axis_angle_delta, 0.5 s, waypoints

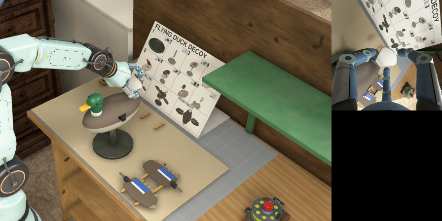R 479 16 248, 67 1 -75, 37 -87 32, 56, tips 0 -36 147, 31 18 146, -31 18 147. Base. Camera -365 -949 1268, 54 52 -66, 72 -69 6

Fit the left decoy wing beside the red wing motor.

position: -2.5 0.0 2.8; gripper: 5.6; thumb: 0.0 -0.1 0.0; index: 0.0 0.0 0.0; middle: 0.0 0.0 0.0
base: 0.0 0.0 0.0
